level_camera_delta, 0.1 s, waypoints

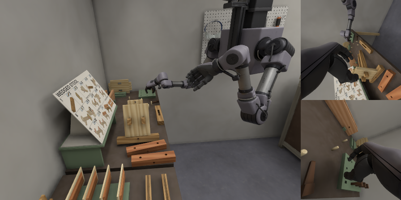R -31 528 1385, -7 88 46, -97 -17 19, 22, tips 15 20 124, 23 72 126, 5 43 74, -11 40 66, -27 38 59. L 201 267 742, -71 71 -3, 1 -3 -100, 50, tips 15 -14 124, 23 -79 125, 5 -79 125, -14 -79 121, -35 -80 109. Base. Camera 1416, -2 40 91, 100 5 0

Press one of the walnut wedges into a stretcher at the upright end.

R528484574541493499501t500500500i500500500m500501500r500500500l500499500 L499500500500500501499t500500500i500500500m500501500r500501500l500500500 B500500500
